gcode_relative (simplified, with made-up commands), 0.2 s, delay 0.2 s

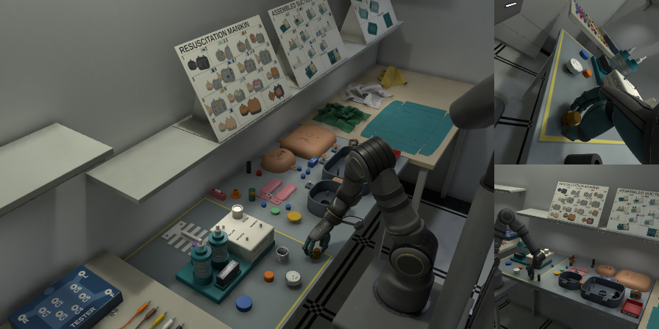R 345 -64 19, -1 0 -100, 50 87 0, 31, tips 13 18 105, 20 62 105, 5 62 105. Base. Camera -68 885 1018, 49 -68 -55, -81 -58 0

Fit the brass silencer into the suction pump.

G91 G1 X0.0 Y0.0 Z0.0 A0.0 B0.0 C0.0 S6.8
M100 (thumb) 0.1 0.1 0.2
M100 (index) 0.0 -1.5 0.0
M100 (middle) 0.0 -0.5 0.2
